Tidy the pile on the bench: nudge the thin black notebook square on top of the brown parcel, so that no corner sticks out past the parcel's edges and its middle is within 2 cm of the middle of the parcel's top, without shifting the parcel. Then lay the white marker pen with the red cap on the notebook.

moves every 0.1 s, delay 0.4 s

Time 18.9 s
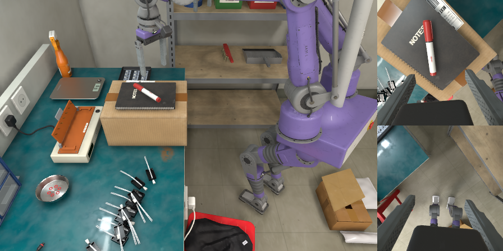C544 R518612554500600500570500571080e609581523 L473622444500600500568500574080e578559446

hold
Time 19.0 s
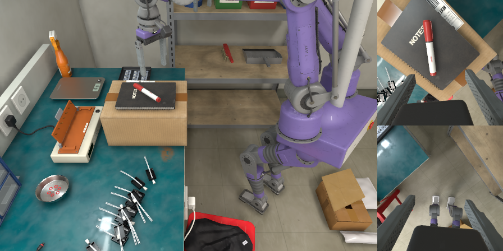C544 R518612554500600500570500571080e609581523 L473622444500600500568500574080e577559446

done
